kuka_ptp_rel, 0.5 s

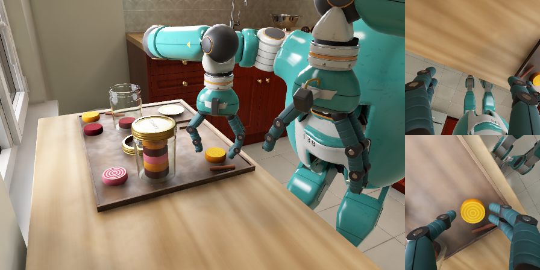R joints 104 67 -59 125 98 -97 -42, 414 -148 35, 0 0 -100, -56 83 0, 59, tips 0 -39 145, 12 38 146, -12 38 146. L joints 127 59 -70 105 -71 98 -13, 462 91 130, 0 0 -100, 0 -100 0, 126, tips 0 75 145, 12 -74 147, -12 -74 147. Torso joints 372. Base. Camera 857 243 363, -64 -63 -45, -71 71 2

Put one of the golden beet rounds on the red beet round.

R: PTP_REL {A1 -1.00, A2 -0.22, A3 -0.52, A4 0.19, A5 -1.26, A6 0.66, A7 -0.36}
R: GRIP(31.9)
R: SET_thumb({thumb_x 0.0, thumb_y 9.1, thumb_z -1.5})
R: SET_index({index_x 0.0, index_y -7.4, index_z -1.0})
R: SET_middle({middle_x 0.0, middle_y -7.5, middle_z -1.0})
